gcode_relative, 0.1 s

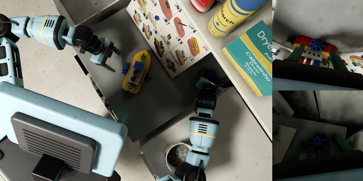R 777 -168 21, 68 21 -71, 29 -96 -1, 86. L 481 186 79, 19 -59 -78, 91 41 -10, 74. Base. Camera 405 -33 1069, 5 6 -100, 73 -69 0

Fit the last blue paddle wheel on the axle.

G4 P0
